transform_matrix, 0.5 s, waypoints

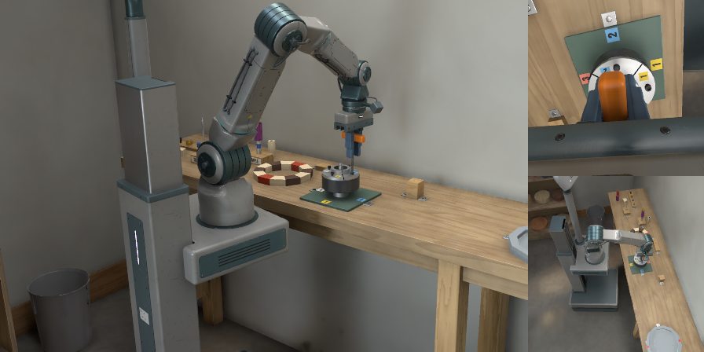R 430 -95 143, -1 1 -100, -100 -7 1, 17. Base. Camera -892 -1448 720, 57 76 -32, 79 -61 -4
matrix: 0.069 -0.998 -0.008 0.430 -0.998 -0.069 0.010 -0.095 -0.011 0.007 -1.000 0.143; gripper: 0.017
base: 0.000 0.000 0.000

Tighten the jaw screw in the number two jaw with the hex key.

matrix: -0.401 -0.916 -0.011 0.429 -0.916 0.401 0.010 -0.095 -0.004 0.014 -1.000 0.142; gripper: 0.000
